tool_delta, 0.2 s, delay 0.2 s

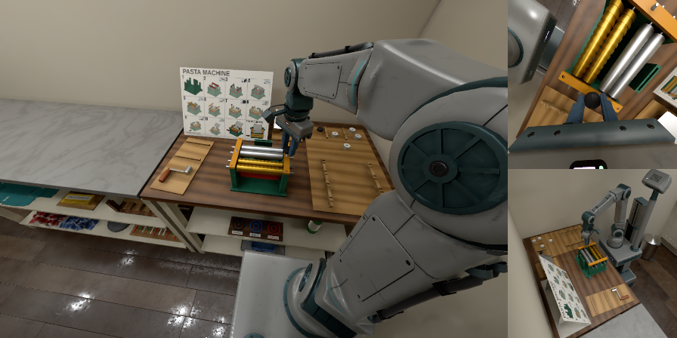R 114 376 416, 0 100 0, -50 0 87, 28. Base. Camera 537, 0 75 66, 100 0 0

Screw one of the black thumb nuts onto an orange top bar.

R501501508500500500472 B500500500
